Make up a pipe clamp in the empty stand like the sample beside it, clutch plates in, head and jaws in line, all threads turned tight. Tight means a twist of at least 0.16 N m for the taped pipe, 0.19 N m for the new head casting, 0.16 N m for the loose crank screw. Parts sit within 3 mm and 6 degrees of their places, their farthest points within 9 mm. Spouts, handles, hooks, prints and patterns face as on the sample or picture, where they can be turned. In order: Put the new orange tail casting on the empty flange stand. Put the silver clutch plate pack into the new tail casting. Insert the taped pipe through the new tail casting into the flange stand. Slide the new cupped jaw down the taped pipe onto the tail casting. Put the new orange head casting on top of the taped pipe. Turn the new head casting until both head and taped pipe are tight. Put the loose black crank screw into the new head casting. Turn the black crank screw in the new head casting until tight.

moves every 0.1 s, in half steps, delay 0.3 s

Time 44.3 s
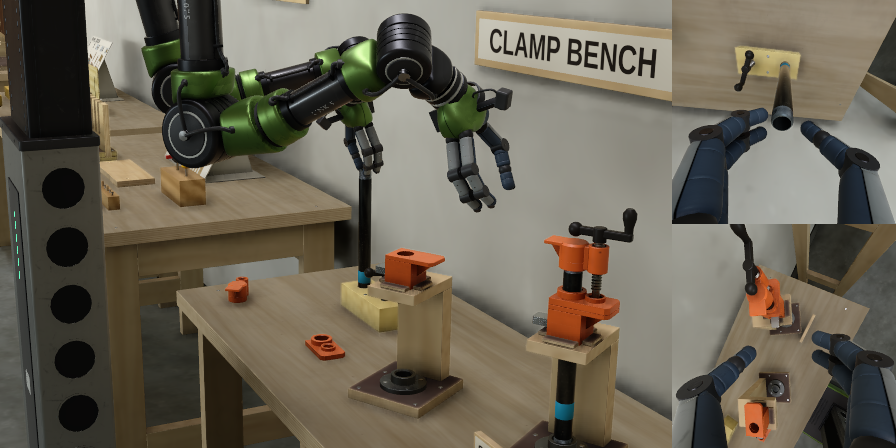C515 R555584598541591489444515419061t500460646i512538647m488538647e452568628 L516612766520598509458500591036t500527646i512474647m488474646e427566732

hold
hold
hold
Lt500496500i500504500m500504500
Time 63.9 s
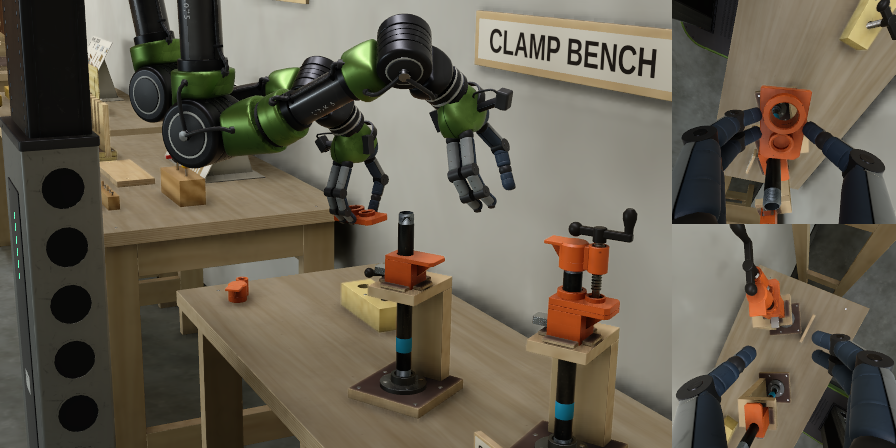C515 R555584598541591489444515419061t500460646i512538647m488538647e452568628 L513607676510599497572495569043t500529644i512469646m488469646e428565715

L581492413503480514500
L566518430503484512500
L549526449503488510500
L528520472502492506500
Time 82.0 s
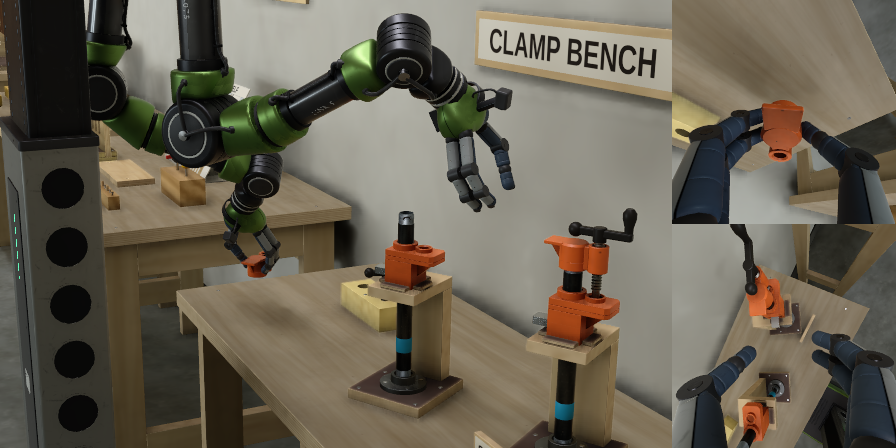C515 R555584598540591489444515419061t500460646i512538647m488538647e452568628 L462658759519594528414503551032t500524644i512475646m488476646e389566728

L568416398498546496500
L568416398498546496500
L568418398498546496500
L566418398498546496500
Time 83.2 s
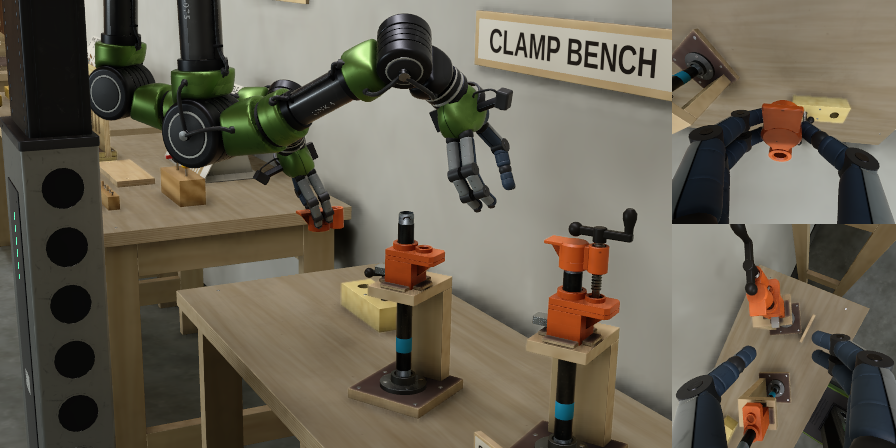C515 R555584598540591489444515419061t500460646i512538647m488538647e452568628 L495620711537593503473508596032t500524644i512475646m488476646e404568732

L564418396500546498500
L564420396500546498500
L564422396500546498500
L564430394502548498500
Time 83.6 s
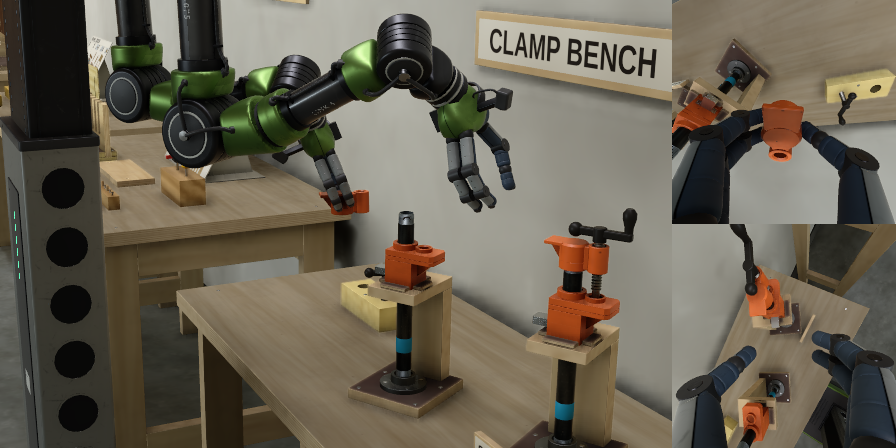C515 R555584598540591489444515419061t500460646i512538647m488538647e452568628 L506608695537593493499508600032t500524644i512475646m488476646e415568725

L564440396502550498500
L560458401504550500500
L555476409504550500500
L547496421504548502500
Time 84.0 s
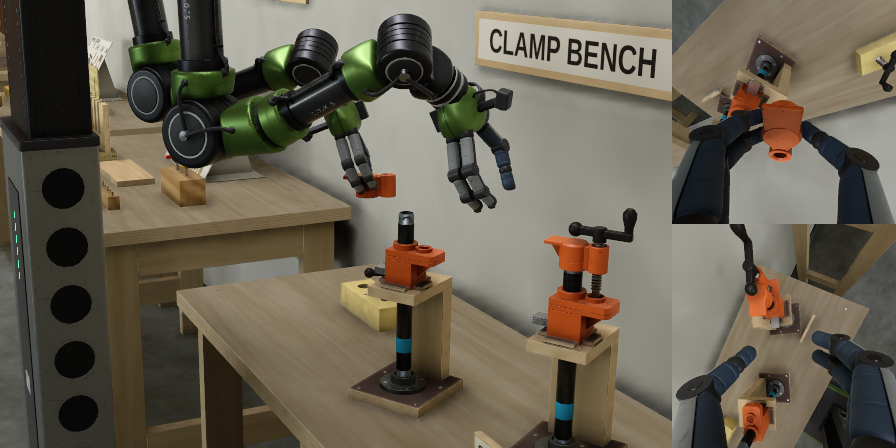C515 R555584598540591489444515419061t500460646i512538647m488538647e452568628 L516598680535593486521507598032t500524644i512475646m488476646e423566719

L538510430504544502500
L527516448504536502500
L518516461502528500500m500526489
L509510477502518500500
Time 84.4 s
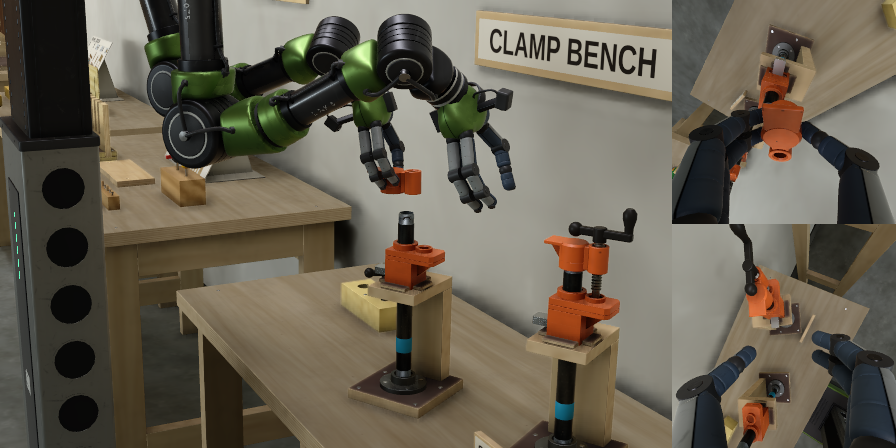C515 R555584598540591489444515419061t500460646i512538647m488538647e452568628 L525594665530593479546505589032t500524644i512475646m488476646e433563711

L503504490
hold
hold
L498494502498500498500
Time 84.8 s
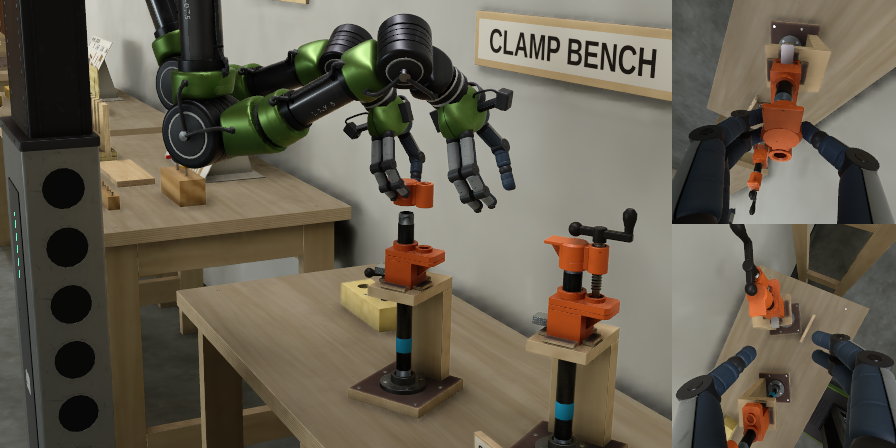C515 R555584598540591489444515419061t500460646i512538647m488538647e452568628 L530597657524594477561504579031t500524644i512475646m488476646e437561707

hold
hold
L496506500
L496516500
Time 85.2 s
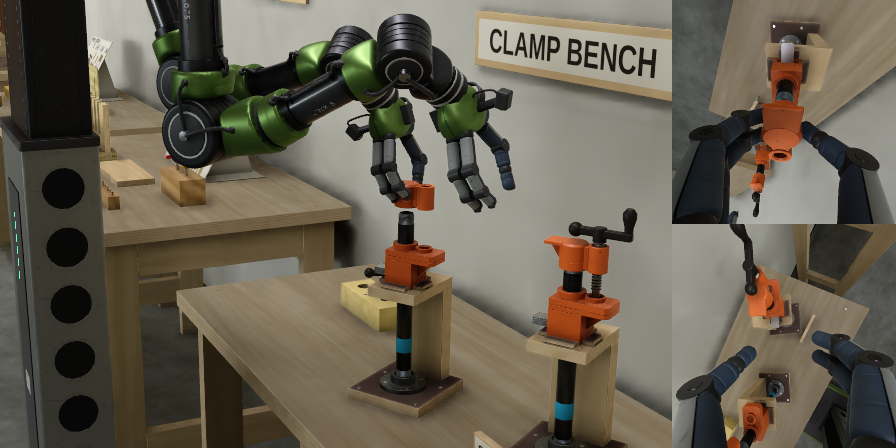C515 R555584598540591489444515419061t500460646i512538647m488538647e452568628 L530597657524594477562504578031t500524644i512475646m488476646e437561707

L496522500
L496518500498498498500t500472489i500527489
L496516502
L496512502
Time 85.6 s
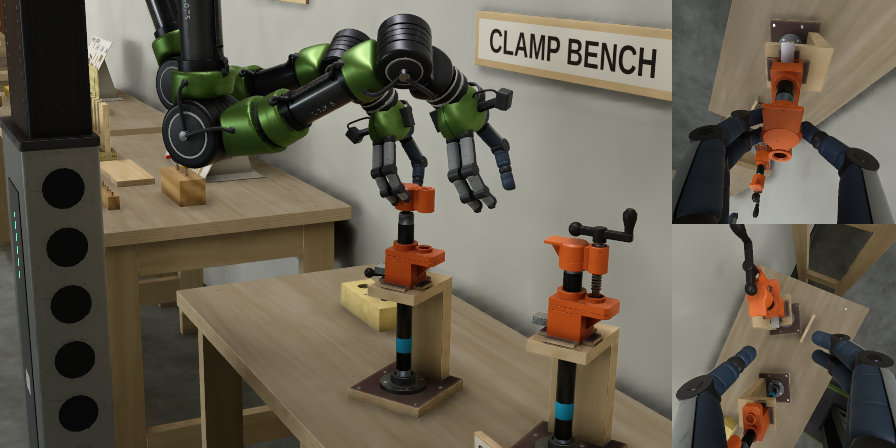C515 R555584598540591489444515419061t500460646i512538647m488538647e452568628 L530599657524594476562504578031t500524644i512475646m488476646e437561707

hold
hold
hold
hold
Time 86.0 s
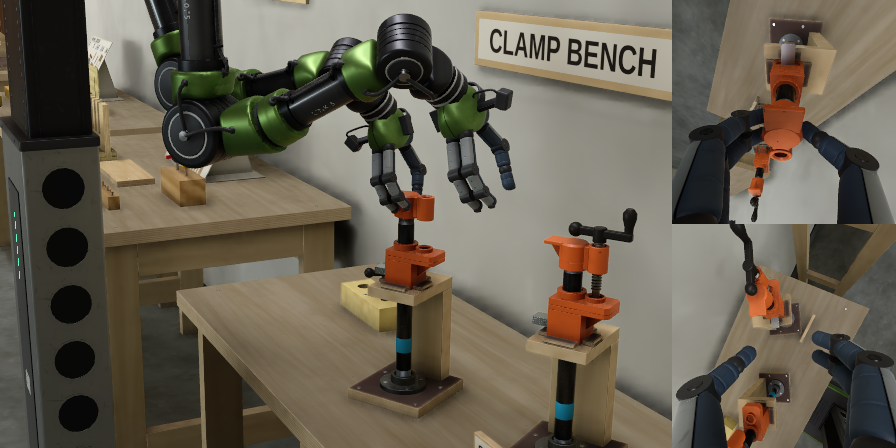C515 R555584598541591489444515419061t500460646i512538647m488538647e452568628 L530602657525594476561504579032t500525644i512475646m488477646e436561708

L500502502t500486496i500513496m500513496
Lt500501500i500501500m500501500
Lt500502500i500499500m500499500
Lt500503500i500498500m500498500
Lt500503500i500497500m500497500
L498502502t500508500i500493500m500491500
Lt500516501i500485501m500483500
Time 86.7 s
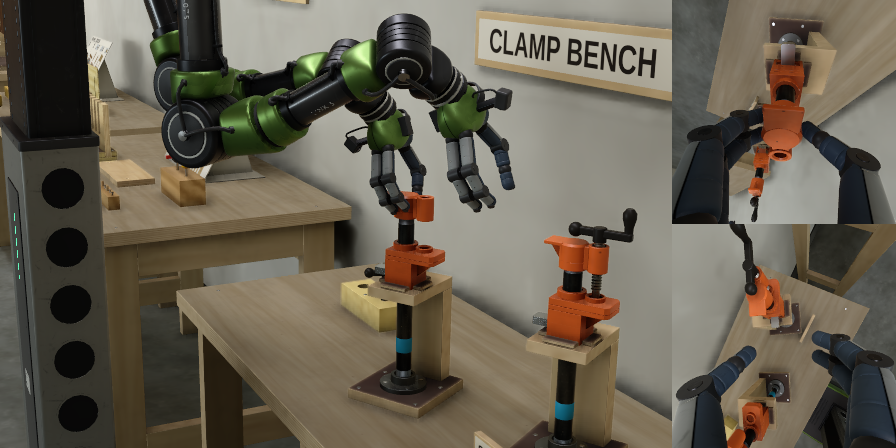C515 R555584598541591489444515419061t500460646i512538647m488538647e452568628 L530602657526594476561504579036t500527645i512473646m488474646e436561708

Lt500523501i500475500m500478500
Lt500525501i500476500m500473500
L496498500t500525500i500472499m500477500
Lt500524500i500476500m500478501
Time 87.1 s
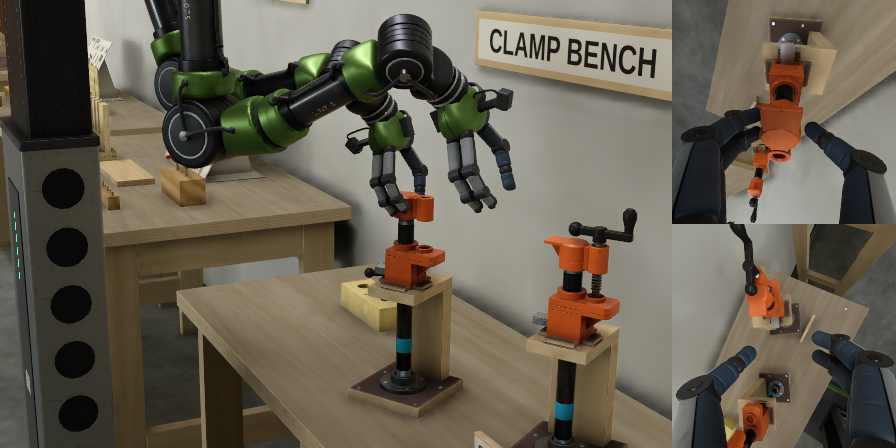C515 R556584598540591489444515419061t500460646i512538647m488538647e452568628 L530603657525594476561504579051t500534645i512466646m488467647e436561708

hold
L494494496502508502500m500493500
L489486489502520506500t500503499i500499500m500495499
L483478485503532510500
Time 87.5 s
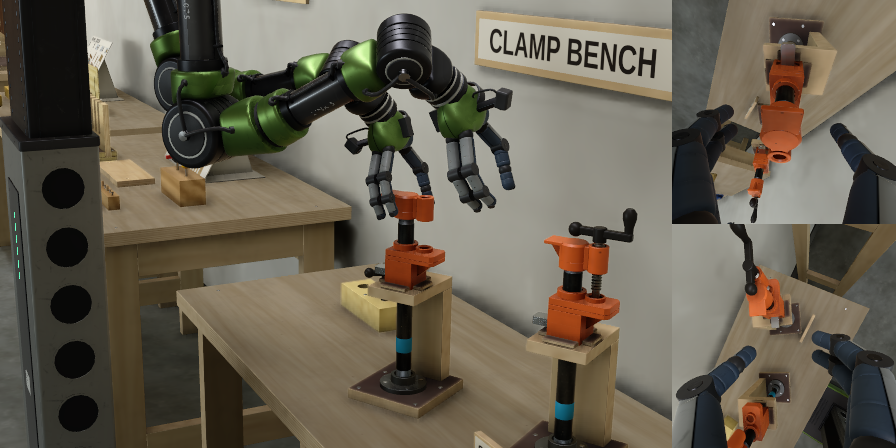C515 R555584598541591489444515419061t500460646i512538647m488538647e452568628 L530603657525594476561504579114t500565646i512433647m488437647e436561708

L479476483503538512500
L475478482503540512500t500501500
L473482484503540512500
L471484488503540512500
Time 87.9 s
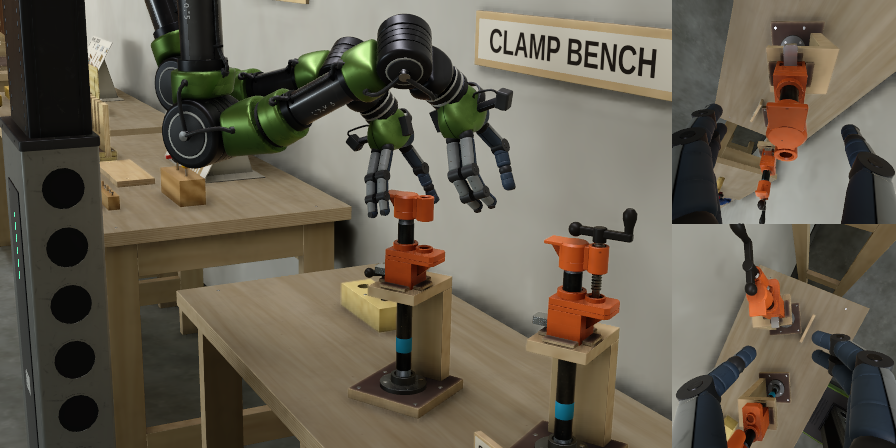C515 R555584598540591489444515419061t500460646i512538647m488538647e452568628 L529601655521594475567505574126t500574646i512426647m488427647e437561708

L470484492501540512500
L475488484501534510500
L486492467
L481496445
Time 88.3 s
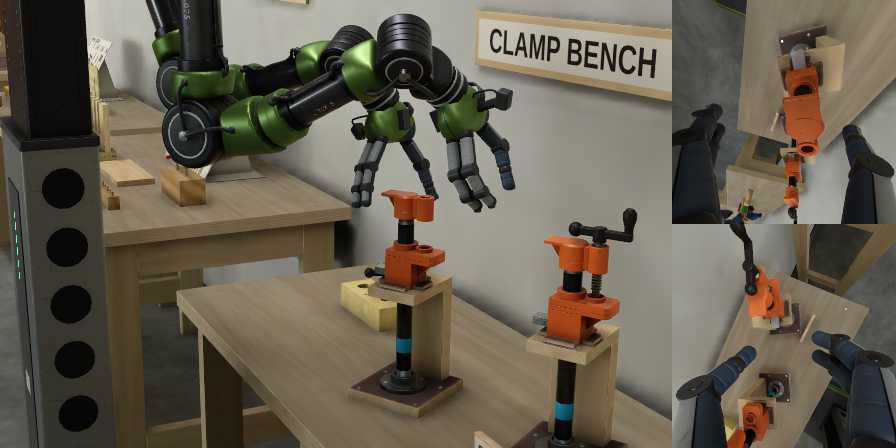C515 R555584598541591489444515419061t500460646i512538647m488538647e452568628 L525598652509596473581509558126t500575645i512426647m488426647e437561707

L467498422
L436500428
L407500454
L396500504
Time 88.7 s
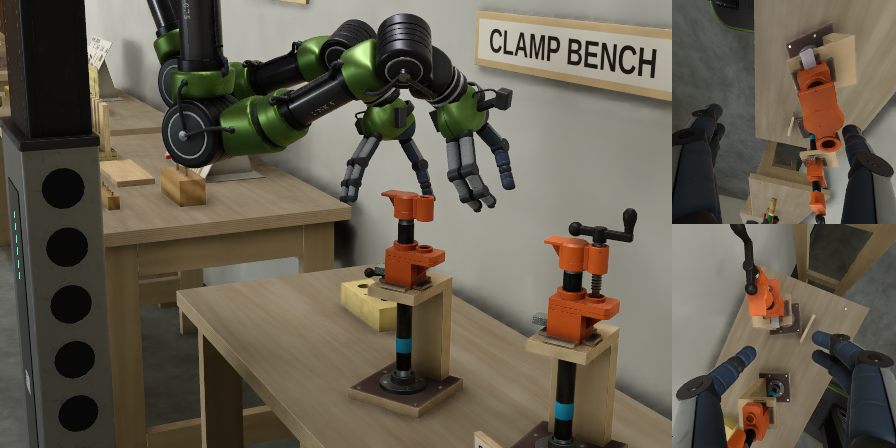C515 R555584598540591489444515419061t500460646i512538647m488538647e452568628 L522597647500596474588512545126t500576645i512426647m488426647e439560705

L405500554t500498501
L443500591
L490500608
L543500593
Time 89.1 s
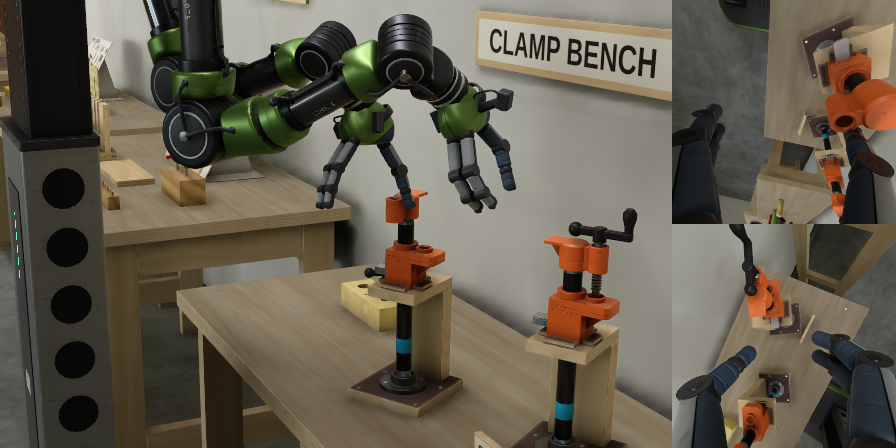C515 R555584598540591489444515419061t500460646i512538647m488538647e452568628 L509597640501596474589512545126t500576645i512426647m488426647e431563707

L582500563
L599500514
L596500466t500501499
L565498424t500502499
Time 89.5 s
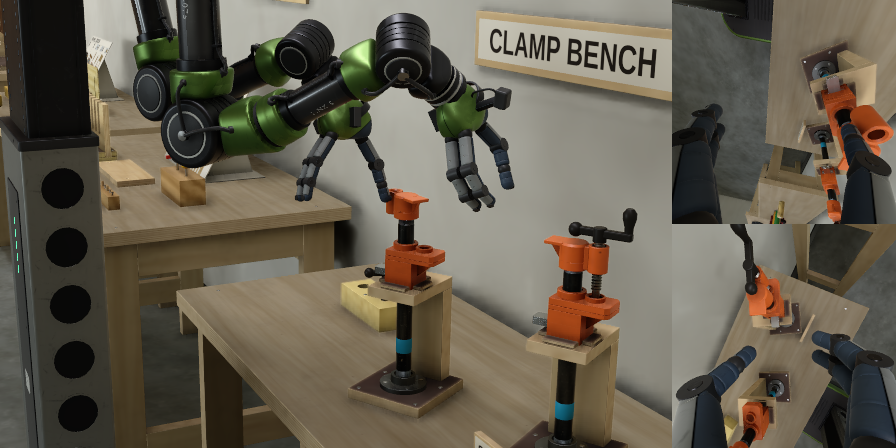C515 R555583599541591489444515419061t500460646i512538647m488538647e452568628 L506597654501596473589512545126t500574646i512426647m488426647e426565714

L522498399t500502499
L468498404t500502499
L422498425
L397498472
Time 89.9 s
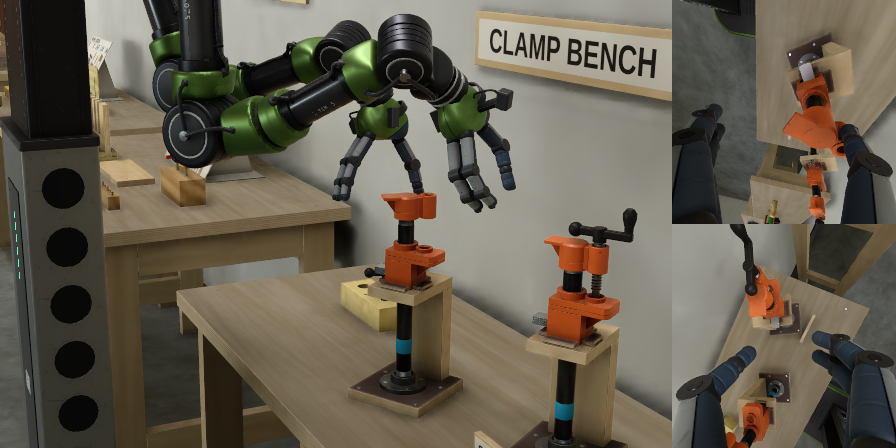C515 R556584598540591489444515419061t500460646i512538647m488538647e452568628 L521598650500596473588513545126t500574646i512426647m488426647e439560706

L393500520
L418500567
L458500600t500498501
L510500603
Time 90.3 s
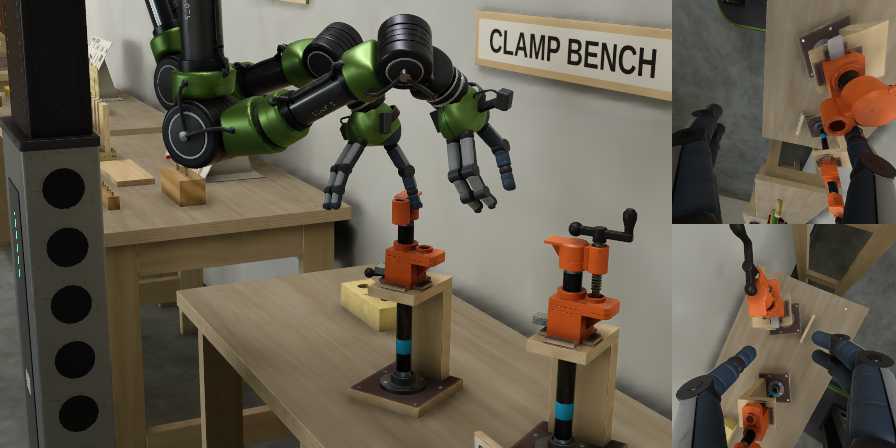C515 R555584598540591489444515419061t500460646i512538647m488538647e452568628 L514598639501596474588512545126t500577645i512426647m488426647e435560704

L557500588
L589500545
L604500498
L585500449
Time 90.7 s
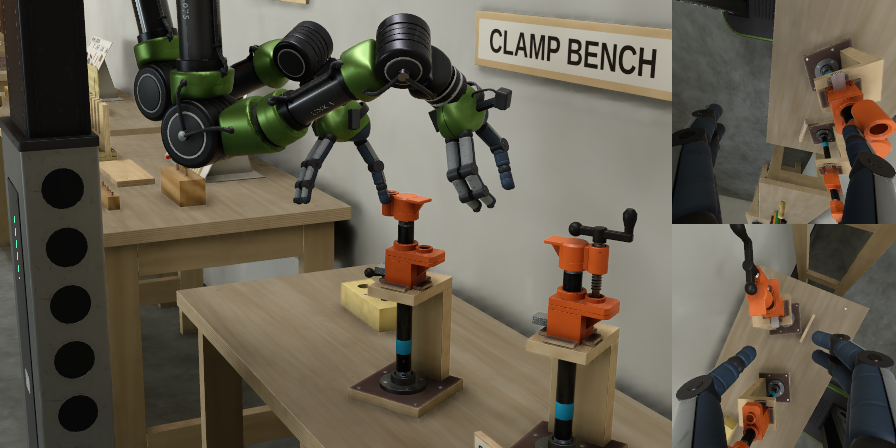C515 R555584598541591489444515419061t500460646i512538647m488538647e452568628 L505598653500596473589512545126t500574646i512426647m488426647e427565714

L553498413t500502499
L500498400
L451498407
L411498441
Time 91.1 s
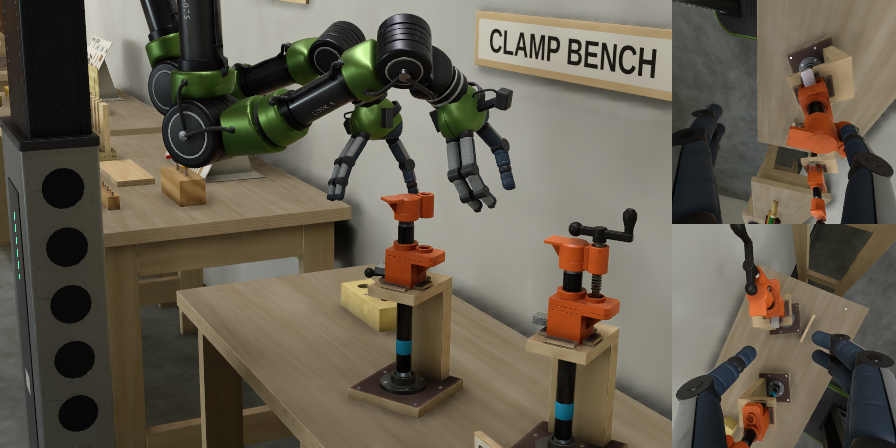C515 R555584598540591489444515419061t500460646i512538647m488538647e452568628 L519598654500596473588513545126t500574646i512426647m488426647e435562710

L391498488
L402500538
L429500582
L478500603
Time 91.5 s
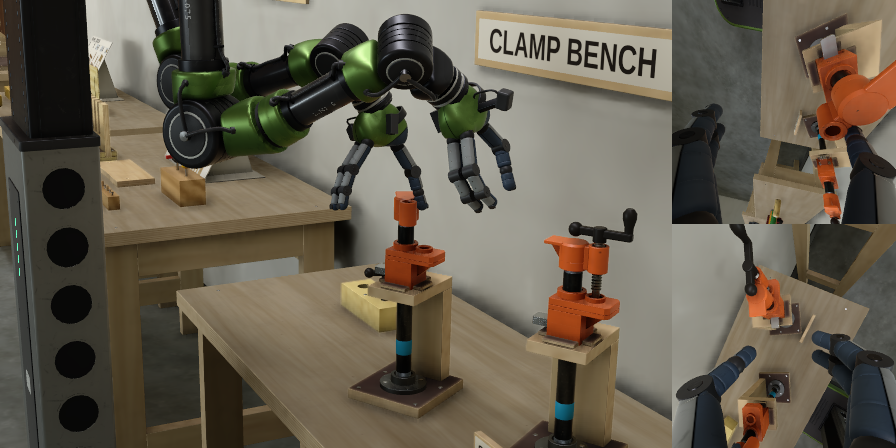C515 R556584598540591489444515419061t500460646i512538647m488538647e452568628 L516598640500596474588512545126t500576645i512426647m488426647e437560703

L528500604t500499501
L570500572t500499501
L598500530
L597500478
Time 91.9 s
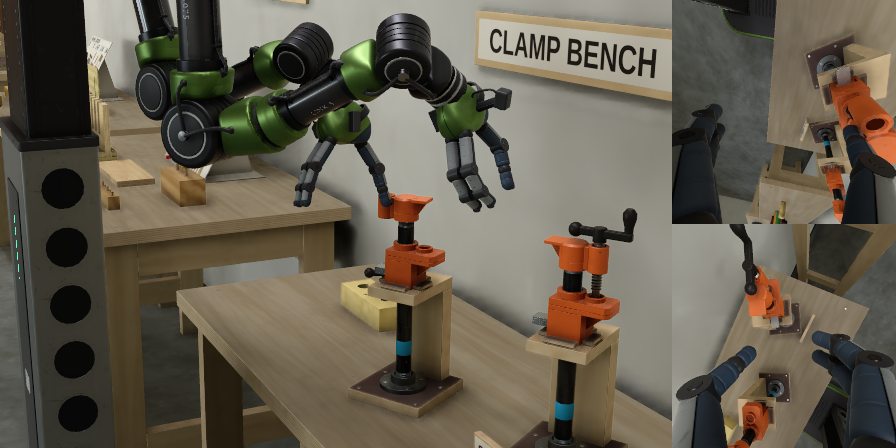C515 R555584598541591489444515419061t500460646i512538647m488538647e452568628 L504598648501596473589512545126t500576645i512426647m488426647e427565712

L578500434t500502499
L549498425
L521496443
hold
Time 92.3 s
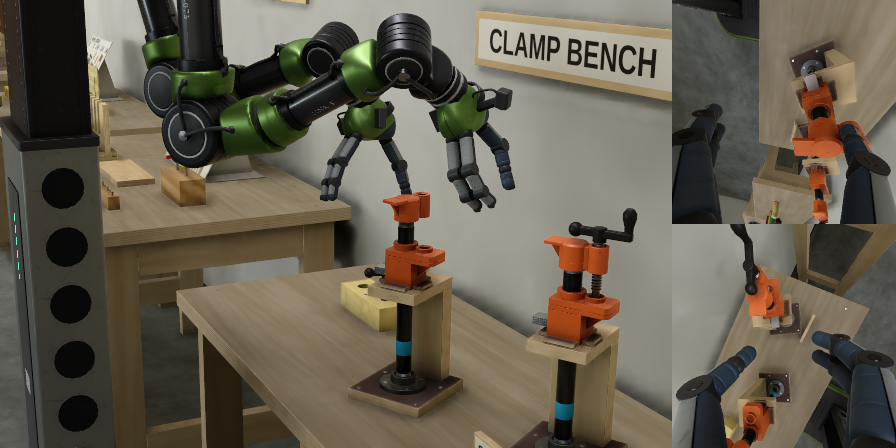C515 R555584598540591489444515419061t500460646i512538647m488538647e452568628 L518599655500596473588513545126t500574646i512426647m488426647e436562709

L498498492
hold
hold
L494498496
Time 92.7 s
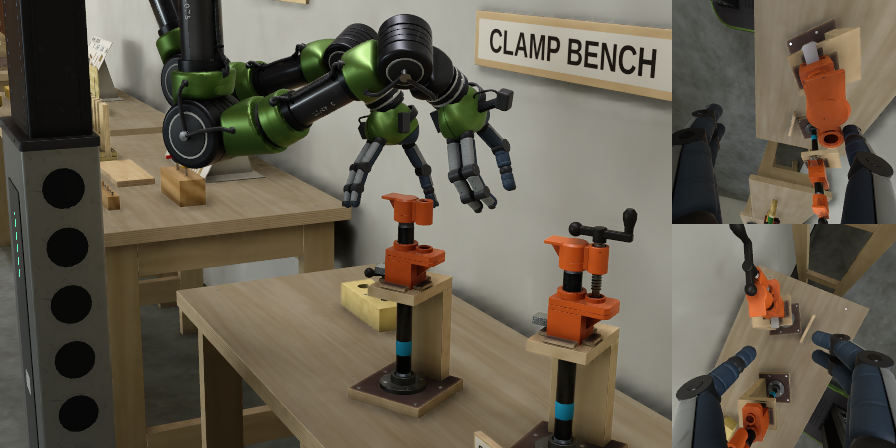C515 R555584598540591489444515419061t500460646i512538647m488538647e452568628 L523599646500596474588512545126t500576645i512426647m488426647e440559705

L474500470
L445500447
L413500451
L393500480t500498501
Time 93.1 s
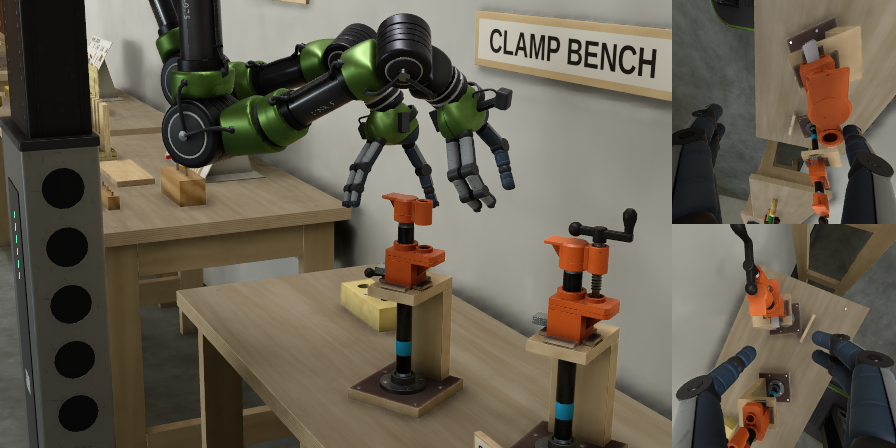C515 R555584598540591489444515419061t500460646i512538647m488538647e452568628 L523598646500596473588512545126t500576645i512426647m488426647e440559705

L396500528t500497501
L418500571
L466500600t500497501
L514500607
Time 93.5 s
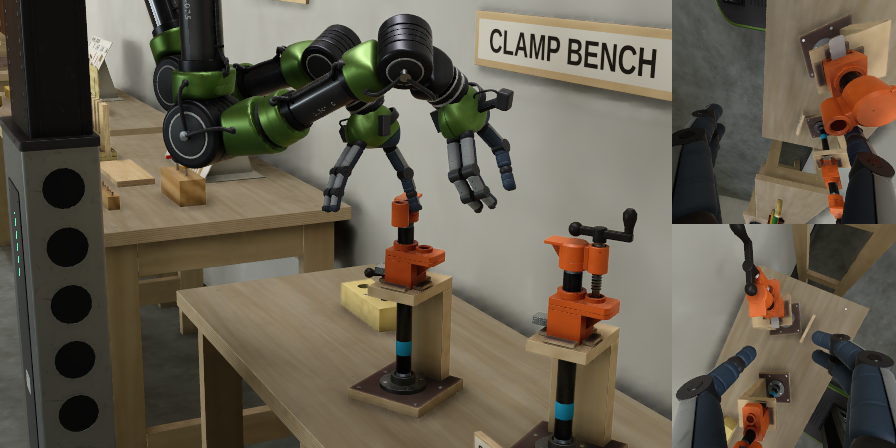C515 R556584598540591489444515419061t500460646i512538647m488538647e452568628 L513599639501596473588512545126t500577645i512426647m488426647e435561704

L563500582
L594500544
L601498490t500502499
L585500445t500504499
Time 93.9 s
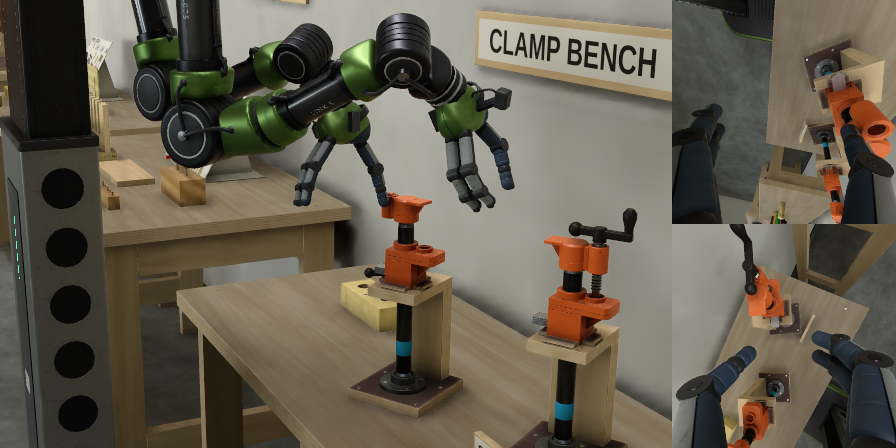C515 R555584598541591489444515419061t500460646i512538647m488538647e452568628 L506599653500596473589512545126t500573646i512426647m488426647e426565714

L545498411t500504498
L498498396t500504499
L445498413t500502499
L407498442
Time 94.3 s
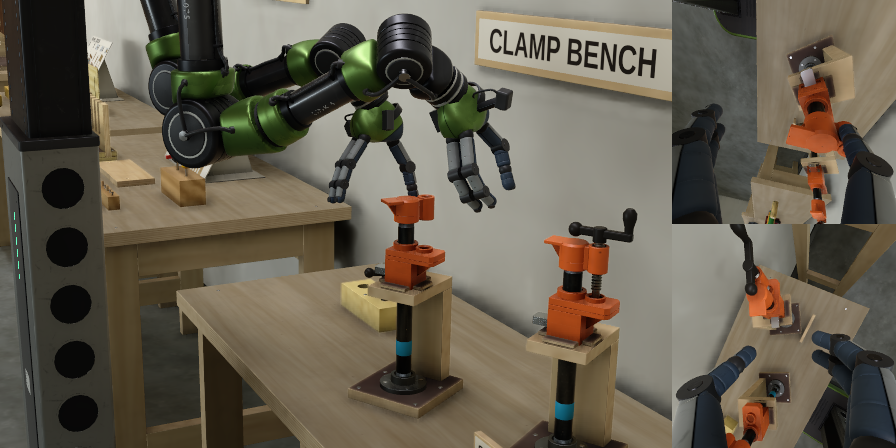C515 R556584598540591489444515419061t500460646i512538647m488538647e452568628 L520599652500596473588513545126t500574646i512426647m488426647e438561707

L392498496
L399500544t500497501
L437500586
L480502605t500497502
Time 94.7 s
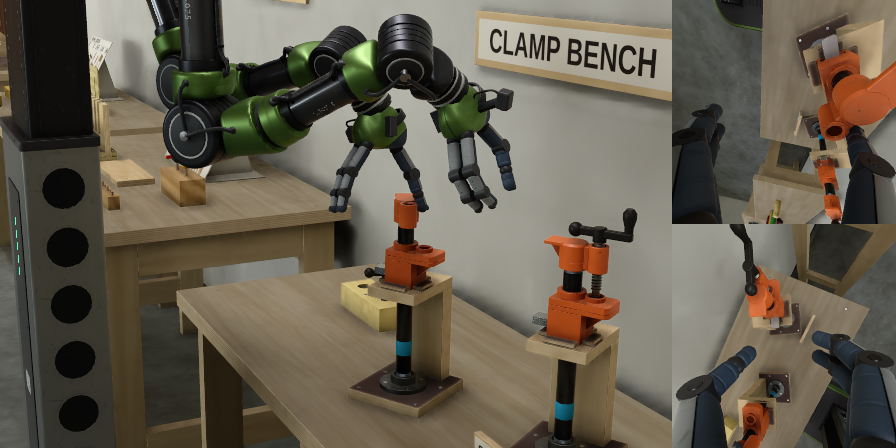C515 R556584598540591489444515419061t500460646i512538647m488538647e452568628 L516599640500596474588512545126t500578644i512426647m488426647e437560704

L534500598t500498501
L574500572t500498501
L599500522
L600500474t500502499
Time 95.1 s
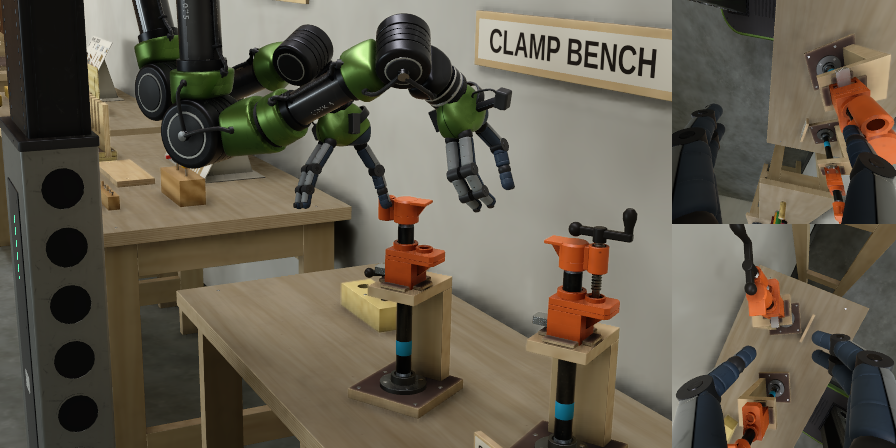C515 R555584598541591489444515419061t500460646i512538647m488538647e452568628 L504599649501596473589512545126t500576645i512426647m488426647e426565712

L572500430
L532498404t500504499
L476498400t500503499
L431498418
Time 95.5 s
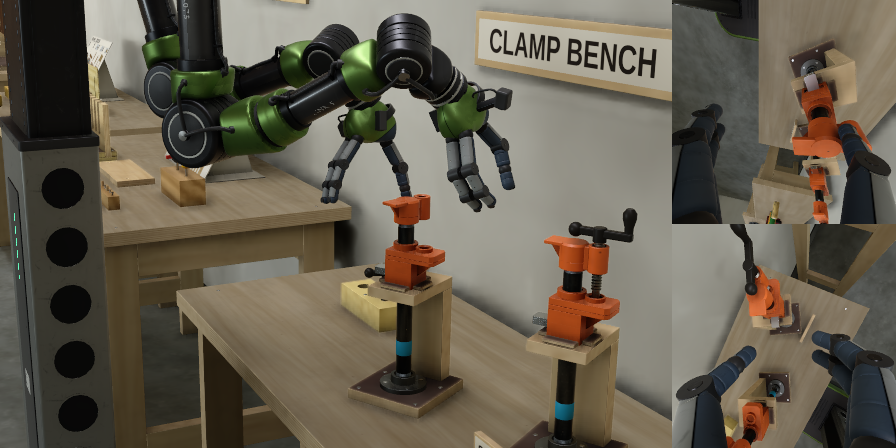C515 R555584598540591489444515419061t500460646i512538647m488538647e452568628 L519600654500596473588513545126t500572647i512426647m488426647e436562709

L400498462t500499500
L391498512
L412500563
L448500595t500497501
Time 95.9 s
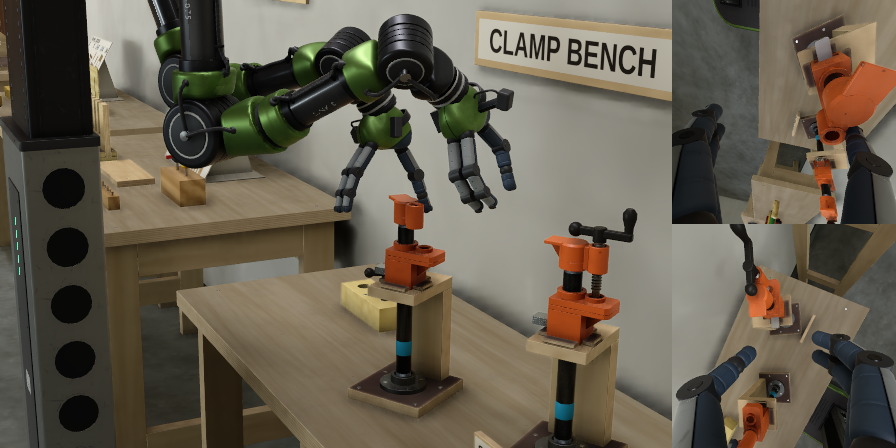C515 R556584598540591489444515419061t500460646i512538647m488538647e452568628 L517599640500596474588512545126t500578645i512426647m488426647e436560704

L502500604
L549500591
L583500551
L598500506
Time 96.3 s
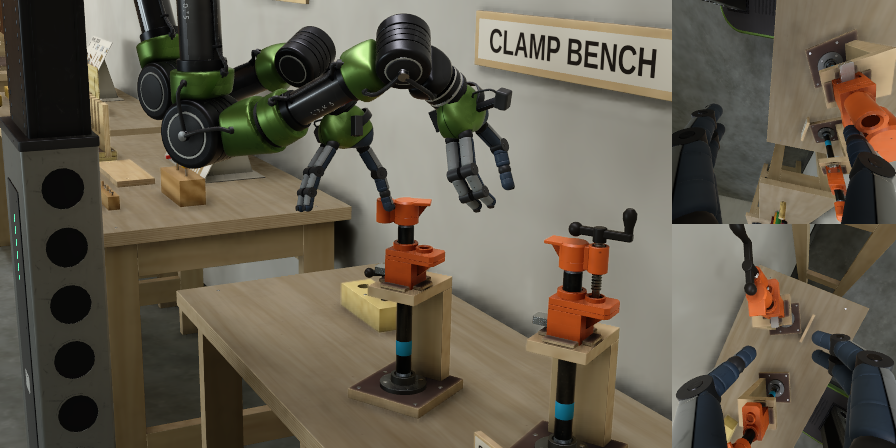C515 R555584598541591489444515419061t500460646i512538647m488538647e452568628 L504599646501596473589512545126t500576645i512426647m488426647e427564711

L584500471t500502499
L563498452t500504499
L535498450
L517496453t500507498
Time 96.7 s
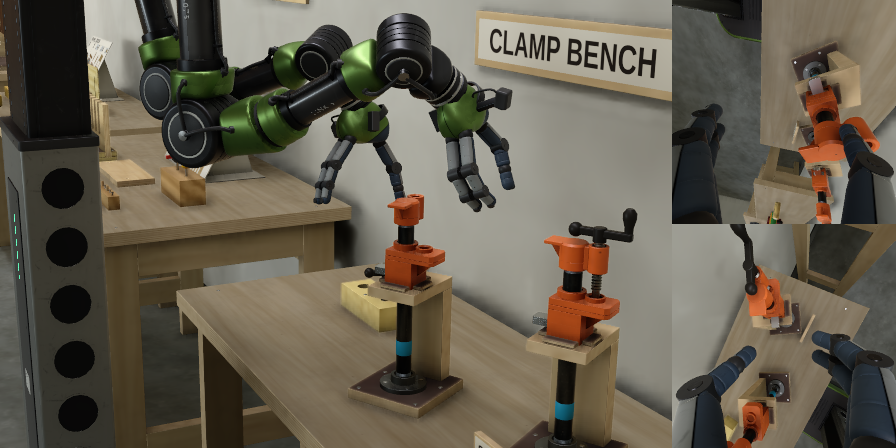C515 R555584598541591489444515419061t500460646i512538647m488538647e452568628 L514600656500596473589513545126t500572647i512426647m488426647e431564713

L506496458t500507497
L500496460
L496496464
L492496469t500497501
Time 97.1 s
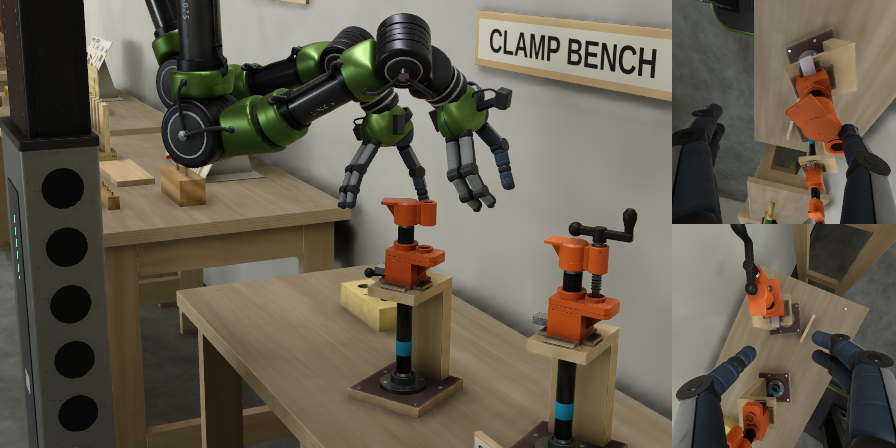C515 R555584599541591489444515419061t500460646i512538647m488538647e452568628 L522600650500597474587512547126t500577645i512426647m488426647e439560706

Lt500494503
L493494476t500491504
Lt500488506
L497494478t500486507
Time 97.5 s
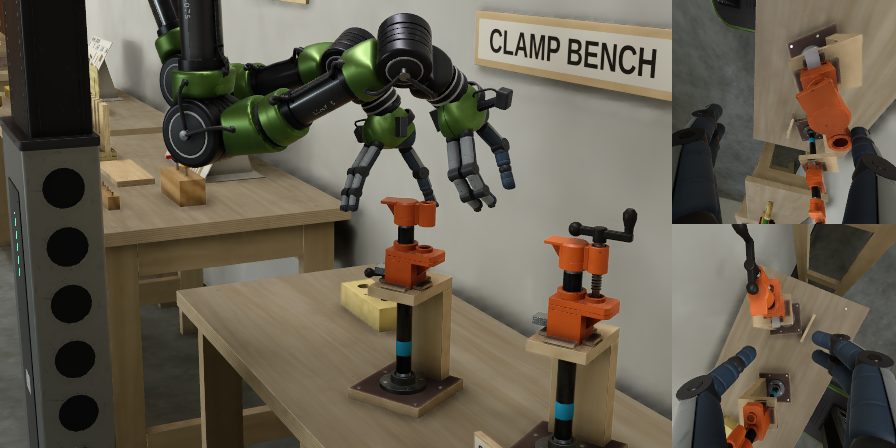C515 R555584599541591489444515419061t500460646i512538647m488538647e452568628 L522600647500597474587512548126t500583641i512426647m488426647e439559705

Lt500484507
Lt500482508
Lt500481508
L493496476t500480508
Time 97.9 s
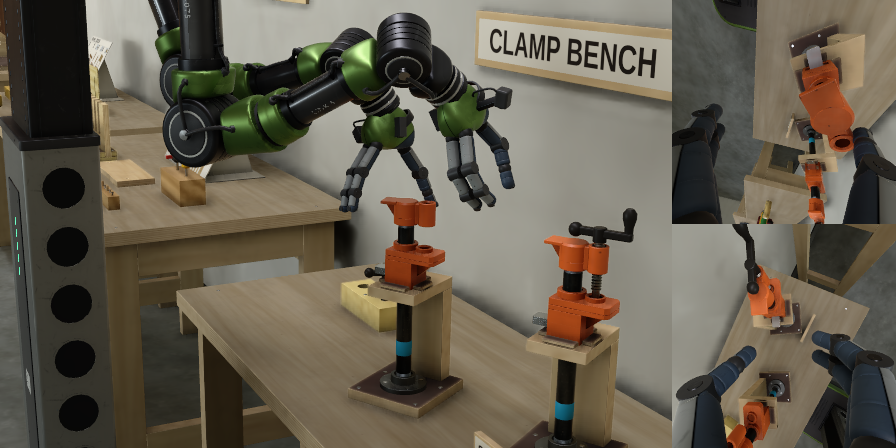C515 R555583599541591489444515419061t500460646i512538647m488538647e452568628 L522600647501597474586512550126t500583642i512426647m488426647e439559705

L492496473t500478508
Lt500477508
Lt500476508
Lt500475509
Lt500475509
Lt500474509
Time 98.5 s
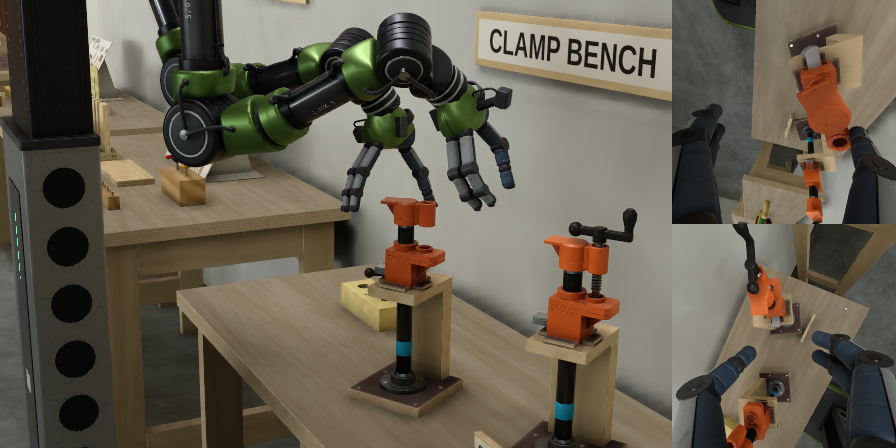C515 R555583599541591489444515419061t500460646i512538647m488538647e452568628 L522600647501597474586512550126t500581643i512426647m488426647e439559704

Lt500473509
L492496473t500471509
L495496488t500470509
L498496506t500469510
L490496527t500470509
L477498547t500472508
L455498553
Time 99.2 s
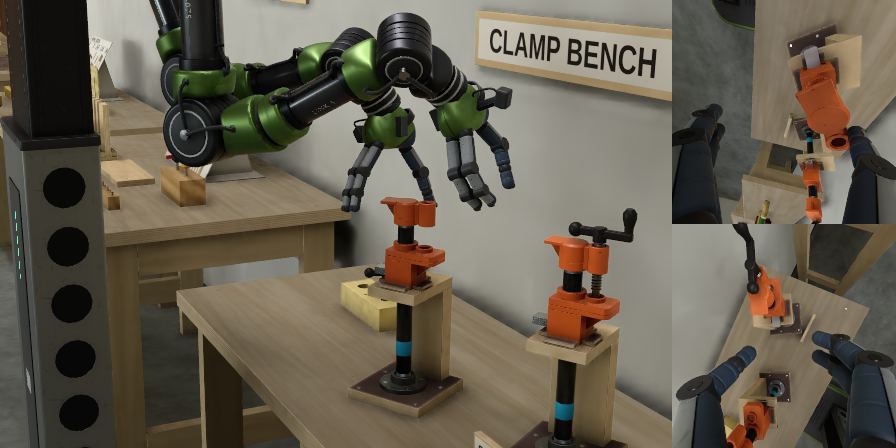C515 R555583599541591489444515419061t500460646i512538647m488538647e452568628 L523600648502597474586512550126t500578644i512426647m488426647e439560705

L437498550t500486503
L420502537t500490502
L413500515t500492502
L419498485t500496501
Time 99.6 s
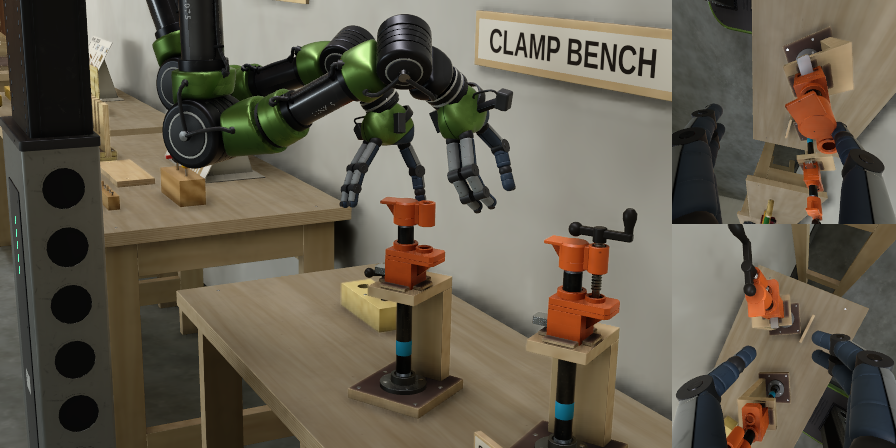C515 R555584597540591489444515419061t500460646i512538647m488538647e452568628 L521599654501596474588511546120t500563650i512426647m488426647e434563711

L428498460t500501500
L442500432t500500499
L459498417t500499500
L476498432t500502499
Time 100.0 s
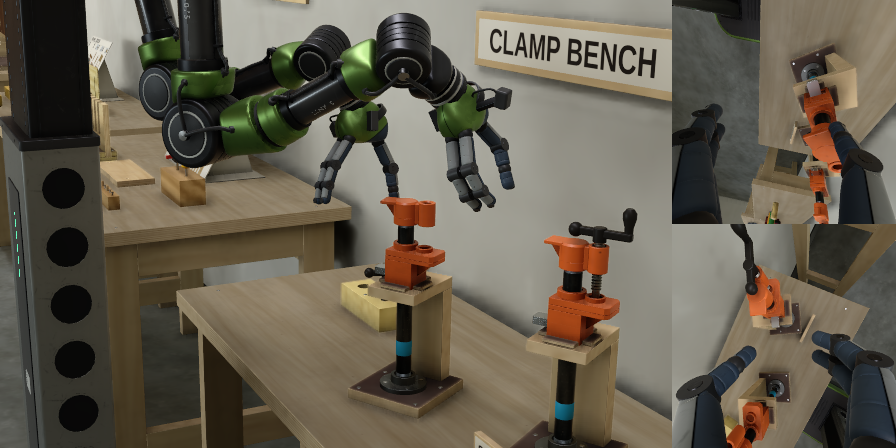C515 R555583599541591489444515419061t500460646i512538647m488538647e452568628 L509600657501596474588511546122t500566649i512426647m488426647e426565715

L486498461t500505499
Lt500506498
Lt500507498
Lt500507497
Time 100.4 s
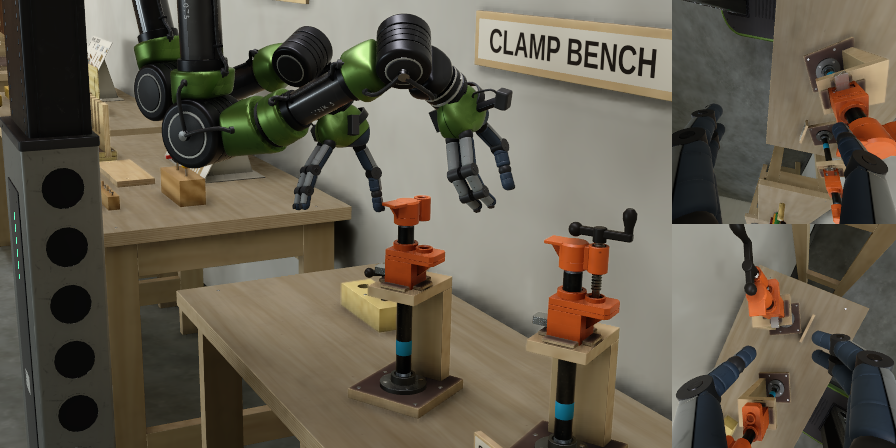C515 R555584598541591489444515419061t500460646i512538647m488538647e452568628 L503600646501596474588512545122t500565649i512426647m488426647e427564711

L498498500t500507497
Lt500507497
L513498485t500505498
L536498462t500505498
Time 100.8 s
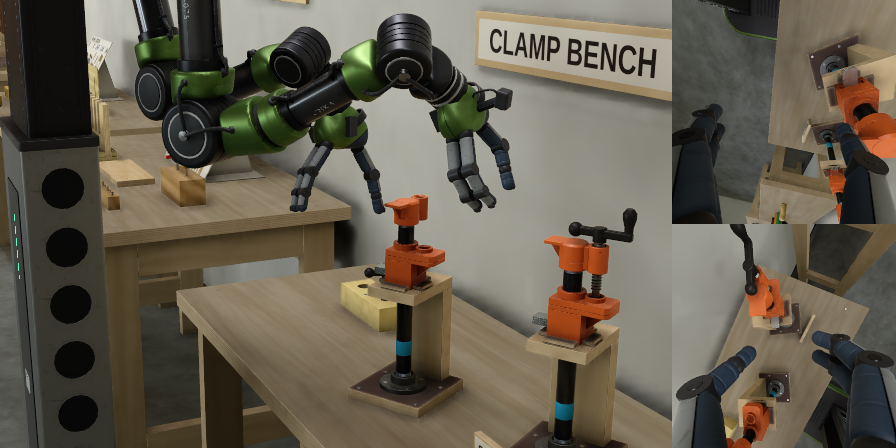C515 R555584598541591489444515419061t500460646i512538647m488538647e452568628 L503600645500596473588512545126t500570648i512426647m488426647e427564711

L567498458
L592496473
L598496510t500502499
L583496551
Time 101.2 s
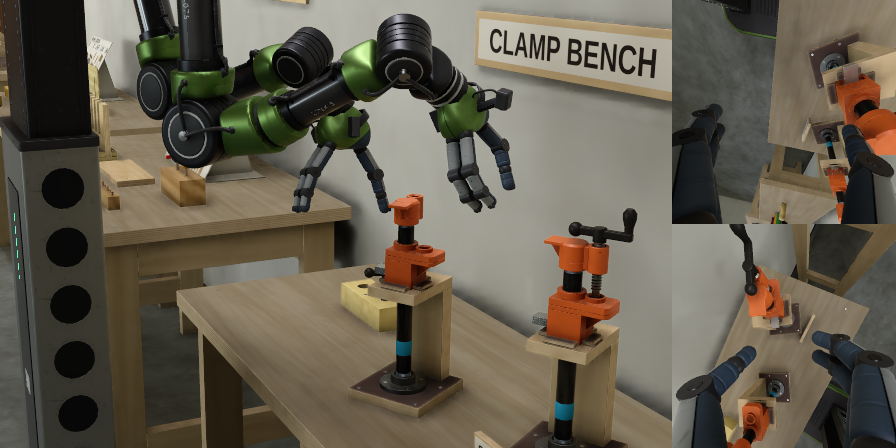C515 R555584598541591489444515419061t500460646i512538647m488538647e452568628 L506600641500596473588512545126t500576645i512426647m488426647e431562706

L549498585
L506498603
L460498594t500500499
L422498570t500499500
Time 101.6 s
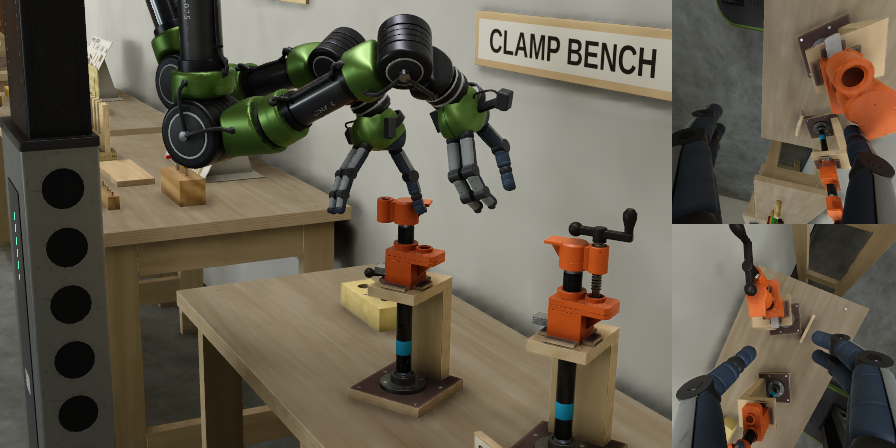C515 R556584598540591489444515419061t500460646i512538647m488538647e452568628 L520600643500596473588513545126t500577645i512426647m488426647e439560705

L402498526
L399498480t500498502
L421498439t500497502
L455498409
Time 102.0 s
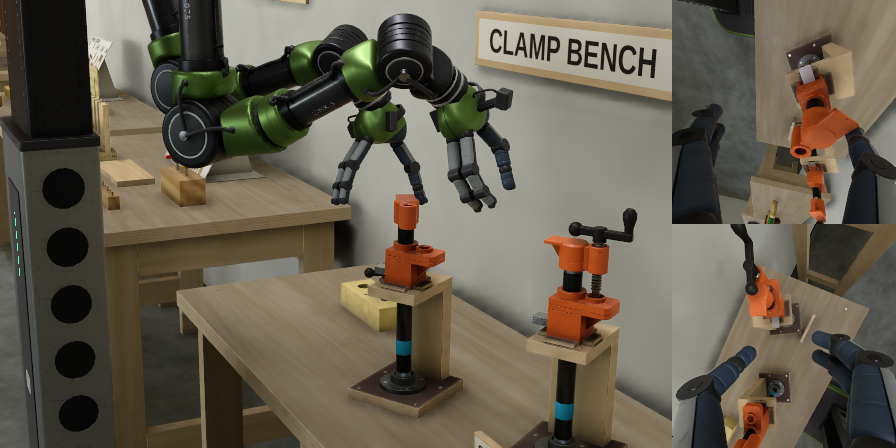C515 R555584599541591489444515419061t500460646i512538647m488538647e452568628 L517599656500596473589512545126t500578644i512426647m488426647e433563712

L502498404t500496502
L547498413
L579498447
L597496488
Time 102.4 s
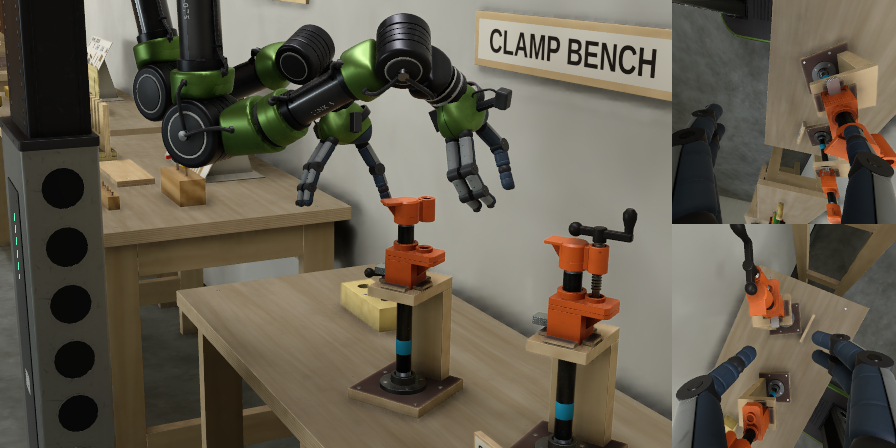C515 R555584598541591489444515419061t500460646i512538647m488538647e452568628 L504599648501596474588512545126t500576645i512426647m488426647e428564710

L588496535t500501499
L566496576
L524498598t500503498
L478498601
